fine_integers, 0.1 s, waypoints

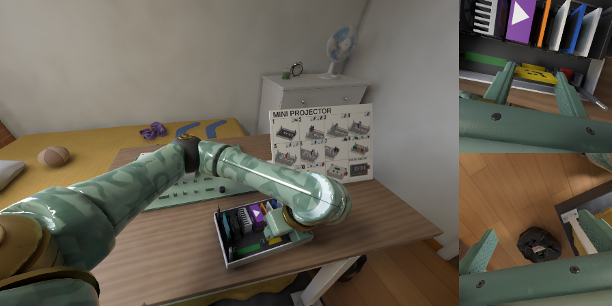R 401 -442 981, 0 0 -100, -56 83 0, 110. L 457 87 862, 18 24 -96, 79 -61 0, 53. Base. Head 36 35. Camera 184 51 1284, 66 47 -58, 58 -81 0
40115,-44200,98111,9167,-30019,-17,11000,45660,8691,86197,-26763,-13077,-4022,5272,0,0,0,6196,6173

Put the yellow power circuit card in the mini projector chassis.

40113,-44193,98136,9166,-30015,-19,11000,45672,8696,84629,-26787,-13076,-4015,4287,-2,5,-3,6148,6203
